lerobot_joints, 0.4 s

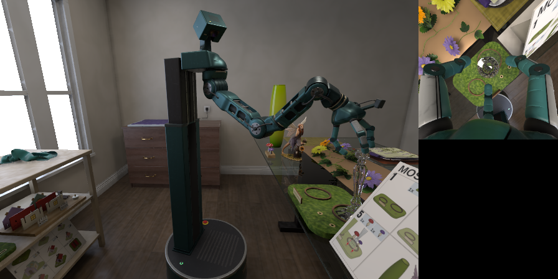R joints 29 54 81 34 -88 125, 665 -261 265, 37 -21 -91, -82 -54 -21, 74, tips 0 -45 152, 39 23 153, -39 22 153. Torso joints 597. Base. Camera 415 -1021 458, -34 91 -24, 94 34 -2
{"j1.pos": 29.5, "j2.pos": 54.2, "j3.pos": 80.5, "j4.pos": 33.8, "j5.pos": -87.7, "j6.pos": 124.9, "grip.pos": 50, "thumb_x.pos": 0.0, "thumb_y.pos": -45.4, "thumb_z.pos": 152.3, "index_x.pos": 39.1, "index_y.pos": 22.6, "index_z.pos": 152.6, "middle_x.pos": -38.8, "middle_y.pos": 22.4, "middle_z.pos": 152.7, "t1.pos": 597.3, "forward.pos": 0.0, "left.pos": 0.0, "turn_left.pos": 0.0}

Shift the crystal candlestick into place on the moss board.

{"j1.pos": 29.4, "j2.pos": 53.2, "j3.pos": 77.8, "j4.pos": 34.0, "j5.pos": -84.4, "j6.pos": 122.8, "grip.pos": 50, "thumb_x.pos": 0.0, "thumb_y.pos": -45.1, "thumb_z.pos": 152.2, "index_x.pos": 39.2, "index_y.pos": 22.5, "index_z.pos": 152.6, "middle_x.pos": -38.9, "middle_y.pos": 22.3, "middle_z.pos": 152.7, "t1.pos": 597.4, "forward.pos": 0.0, "left.pos": 0.0, "turn_left.pos": 0.0}
